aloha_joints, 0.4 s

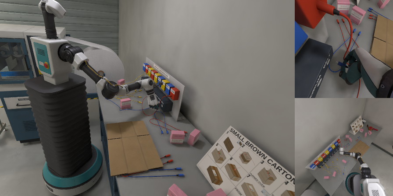R joints 4 55 79 29 -85 136, 371 -670 69, 46 -2 -89, -65 -69 -32, 0, tips 19 35 106, 19 55 109, 6 44 65, -10 40 58, -21 39 54. Torso joints 435. Base. Camera -700 -1125 764, 79 40 -47, 50 -86 9
[0.071, 0.953, 1.374, 0.502, -1.484, 2.368, 0.00, 0.019, 0.035, 0.106, 0.019, 0.055, 0.109, 0.006, 0.044, 0.065, -0.010, 0.040, 0.058, -0.021, 0.039, 0.054, 0.435, 0.000, 0.000, 0.000]

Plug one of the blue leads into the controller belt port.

[0.114, 0.868, 1.344, 0.335, -1.485, 2.407, 0.00, 0.022, 0.060, 0.088, 0.026, 0.028, 0.086, 0.006, 0.044, 0.065, -0.010, 0.041, 0.058, -0.020, 0.038, 0.054, 0.435, 0.000, 0.000, 0.000]
